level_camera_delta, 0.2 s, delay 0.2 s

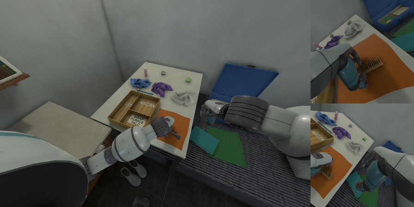R 258 461 290, 0 100 0, 21 0 98, 60, tips 21 18 153, 30 98 154, 6 98 154. L 89 682 348, 0 100 -1, -39 -1 -92, 17, tips 25 -32 134, 26 -82 135, 8 -55 81. Base. Head 22 49. Camera 689, 0 75 66, 100 0 0

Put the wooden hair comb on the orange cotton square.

R500500500500500500501t500499500i500500500m500500500 L500504500500500500485t500496499i501504499m500500500 B500500500
